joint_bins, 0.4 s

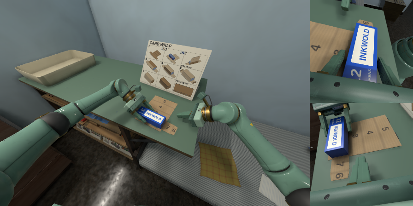R joints 47 31 -38 106 -129 72 -48, 547 -51 45, 28 77 -58, 94 -34 0, 0. L joints 67 34 -57 75 -97 99 -113, 534 112 24, -28 -76 -58, -94 35 0, 73. Torso joints 220. Base. Camera 200 14 456, 70 13 -70, 18 -98 0

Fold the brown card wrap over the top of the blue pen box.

156 108 128 56 150 128 80 0 143 135 117 87 132 156 80 168 127 128 128 128
